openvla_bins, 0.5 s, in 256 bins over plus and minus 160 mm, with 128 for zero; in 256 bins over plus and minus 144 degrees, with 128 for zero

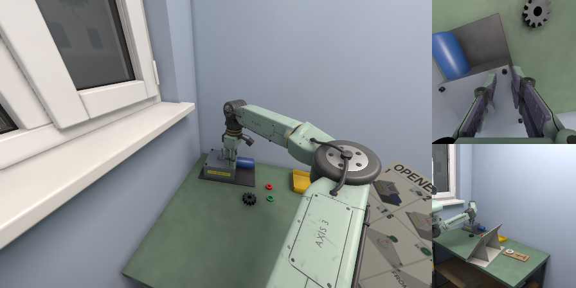R 74 83 681, 1 86 51, -49 45 -75, 26. Base. Camera 535, 0 -86 -51

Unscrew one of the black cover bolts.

129 138 132 128 128 128 35 128 128 128
